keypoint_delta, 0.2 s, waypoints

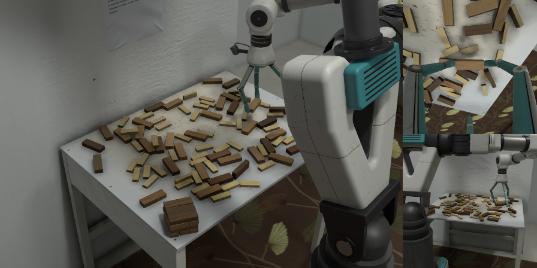R 186 822 1294, 6 100 -3, 83 -3 56, 139, tips 0 -45 199, 38 22 199, -119 69 177. Base. Camera 881, 1 59 81, 100 -1 0

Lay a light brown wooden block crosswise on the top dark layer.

R468470439524499497482499504t500503500i497495500m500500500 B500500500
